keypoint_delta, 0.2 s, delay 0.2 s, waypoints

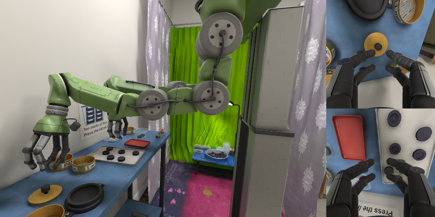R -217 254 755, 3 99 16, -25 16 -95, 24, tips 18 -20 146, 18 20 146, -18 20 146, -18 -20 146. L -349 245 433, -8 95 -32, -24 -33 -92, 21, tips 18 19 146, 18 -19 146, -18 -19 146, -18 19 146. Base. Camera 338, 0 15 99, 100 -3 0

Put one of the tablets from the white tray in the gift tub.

R525512484493511467491497457t500500500i500500500m500500500r500500500 L500500501499498495501501503t500499500i500500500m500501500r500499500 B500499500
